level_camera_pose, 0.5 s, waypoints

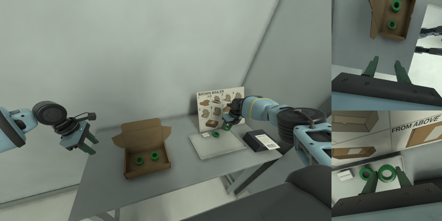R 429 566 548, -2 100 9, 97 -1 24, 49. L -317 421 290, 25 97 6, 25 0 -97, 46. Base. Head -15 37. Camera 627, 0 61 79, 100 0 0
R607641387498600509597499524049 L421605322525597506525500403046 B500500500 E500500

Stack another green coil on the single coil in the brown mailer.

R562636367498600509597500524039
